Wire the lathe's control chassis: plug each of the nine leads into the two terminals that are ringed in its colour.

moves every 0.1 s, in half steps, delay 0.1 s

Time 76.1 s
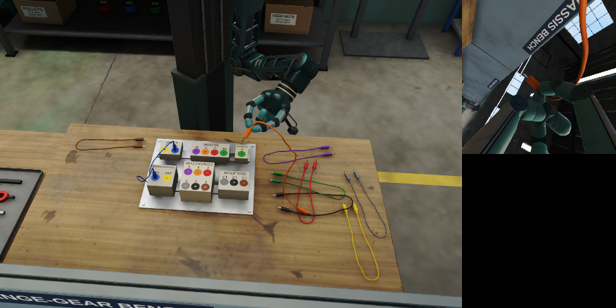C551 R512676412438494422516401495016t500530605i508505648m492505649e509687501

R464570527484546441500
R446570536492552446500
R431570545499556450500
R424570555505556460500
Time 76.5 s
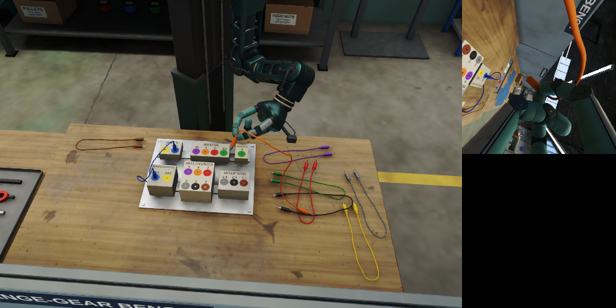C551 R503692419417518447476403506016t500530605i508505648m492505649e510687501

R426568563512554467500
R435570569516550473500
R443572574518546477500
R453576579521542481500
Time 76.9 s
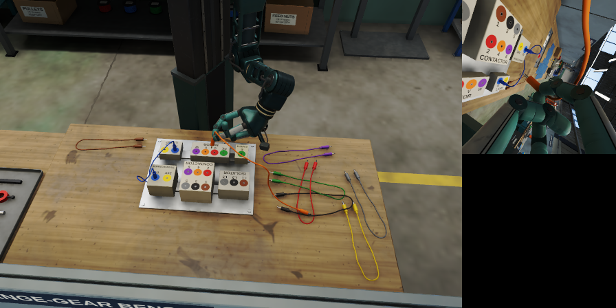C551 R487708433410541483457410511016t500530605i508505648m492505649e512687504

R463578579521538483500
R472584566517532487500
R479588550511522491500
R490574527506512496500
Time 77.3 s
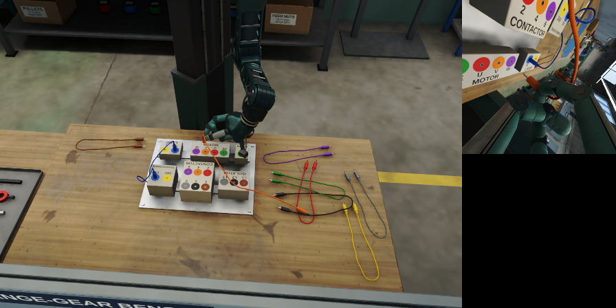C551 R480725449415551513451414512016t500530605i508505648m492505649e514687509

R497554510
R500528500
hold
hold
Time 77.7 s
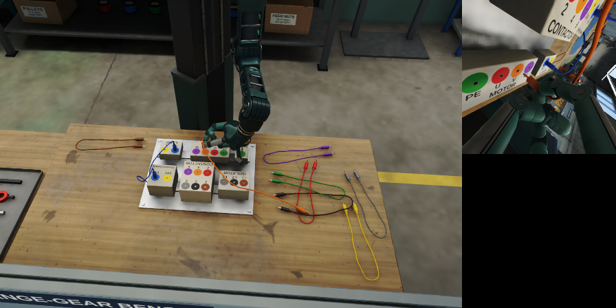C551 R479735452416551516450414512016t500530605i508505648m492505649e514686510

hold
hold
R500500500
hold
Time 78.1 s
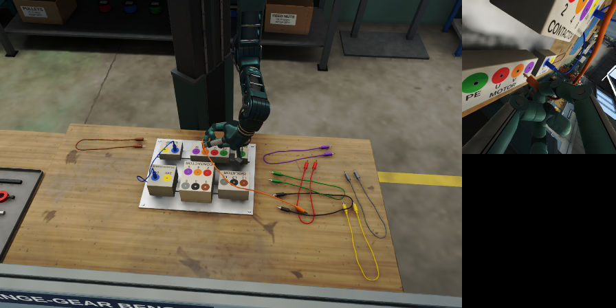C551 R479735452416551516450414512016t500530605i508505648m492505649e514686510

hold
hold
hold
hold
